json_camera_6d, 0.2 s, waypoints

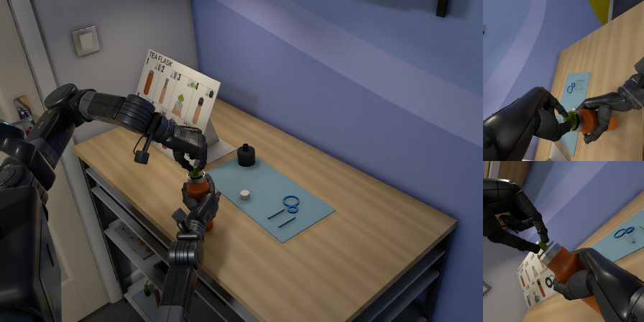R -136 70 1295, -48 -50 72, 86 -41 29, 25, tips 25 39 122, 20 100 125, 3 59 122, -15 66 123, -31 111 98. L -117 15 1216, 7 57 82, -100 5 6, 1, tips 15 -35 124, 16 -57 126, 7 -45 65, -10 -42 58, -22 -41 52. Base. Camera 900, -6 -82 -57
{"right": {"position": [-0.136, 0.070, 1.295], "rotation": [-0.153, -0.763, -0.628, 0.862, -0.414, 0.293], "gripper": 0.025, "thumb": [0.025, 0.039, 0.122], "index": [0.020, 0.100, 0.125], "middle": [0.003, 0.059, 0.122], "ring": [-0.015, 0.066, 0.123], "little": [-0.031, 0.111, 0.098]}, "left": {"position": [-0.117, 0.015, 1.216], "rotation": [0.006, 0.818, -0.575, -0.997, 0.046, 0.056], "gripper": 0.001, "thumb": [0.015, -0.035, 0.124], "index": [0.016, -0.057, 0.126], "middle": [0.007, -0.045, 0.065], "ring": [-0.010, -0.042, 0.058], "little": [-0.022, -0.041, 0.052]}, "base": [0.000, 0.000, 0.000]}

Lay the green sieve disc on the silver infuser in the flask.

{"right": {"position": [-0.136, 0.071, 1.295], "rotation": [-0.152, -0.763, -0.628, 0.862, -0.414, 0.294], "gripper": 0.011, "thumb": [0.023, 0.069, 0.109], "index": [0.021, 0.097, 0.126], "middle": [0.004, 0.050, 0.119], "ring": [-0.013, 0.057, 0.121], "little": [-0.031, 0.111, 0.098]}, "left": {"position": [-0.117, 0.020, 1.219], "rotation": [0.005, 0.822, -0.570, -0.998, 0.044, 0.055], "gripper": 0.000, "thumb": [0.016, -0.042, 0.122], "index": [0.017, -0.050, 0.124], "middle": [0.007, -0.045, 0.065], "ring": [-0.010, -0.042, 0.058], "little": [-0.021, -0.041, 0.053]}, "base": [0.000, 0.000, 0.000]}
